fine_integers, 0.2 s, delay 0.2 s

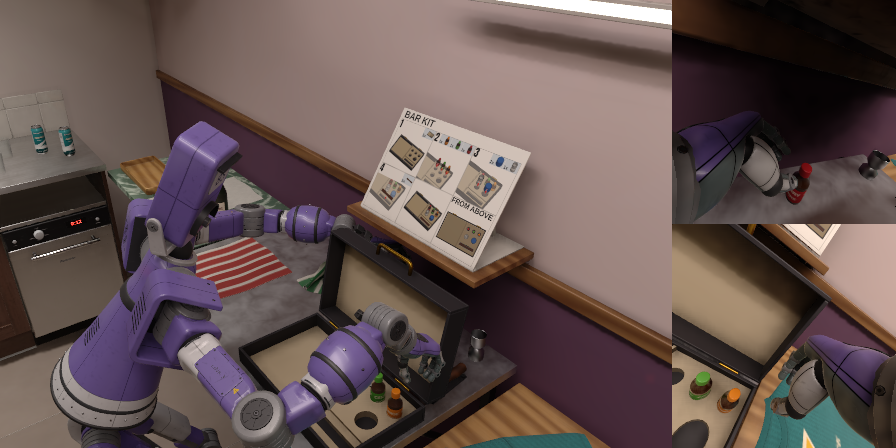R 528 -378 189, 0 0 -100, 98 20 0, 29, tips 15 25 124, 21 69 126, 4 69 125, -12 69 122. L 737 88 117, 19 -72 -67, -98 -21 -6, 31, tips 14 -23 125, 22 -70 126, 4 -69 126, -12 -69 122. Base. Camera 31 -1184 1077, 32 82 -48, 93 -36 0
52795,-37781,18932,-19867,-24331,16,2867,1481,2516,12443,2064,6891,12574,399,6873,12494,-1246,6871,12193,73692,8768,11744,19292,-16024,9095,3090,1448,-2335,12466,2233,-6968,12627,392,-6881,12563,-1211,-6887,12215,0,0,0

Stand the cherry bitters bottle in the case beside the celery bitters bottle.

52793,-37799,18910,-19864,-24331,10,2818,1476,2525,12443,2077,6921,12498,405,6790,12488,-1244,6875,12190,74760,8651,11344,19563,-15550,8556,3849,1447,-1948,12459,2181,-7377,12588,392,-7292,12507,-1231,-7348,12135,-17,5,1
